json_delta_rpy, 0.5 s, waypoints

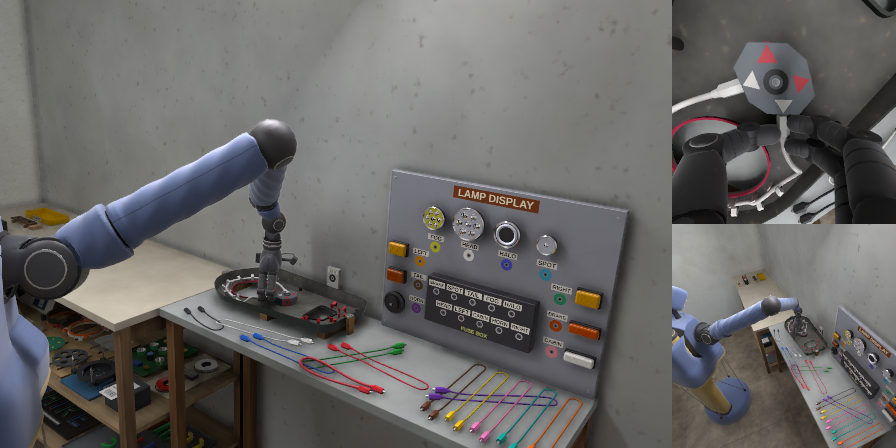R 562 -758 41, 1 6 -100, -96 27 0, 4, tips 0 -15 159, 15 12 160, -15 11 160. Base. Camera -1272 -596 832, 94 -19 -28, -19 -98 4

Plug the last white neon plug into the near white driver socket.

{"arm": {"position": {"x": -0.1, "y": 0.0, "z": -0.2}, "rotation": {"roll": -0.2, "pitch": 0.1, "yaw": -0.1}, "grip": 0.55, "thumb": {"thumb_x": 0.0, "thumb_y": -40.7, "thumb_z": 17.4}, "index": {"index_x": 0.0, "index_y": 43.9, "index_z": 18.0}, "middle": {"middle_x": 0.0, "middle_y": 40.5, "middle_z": 17.3}}, "base": {"forward": 0.0, "left": -0.2, "turn_left": -0.1}}
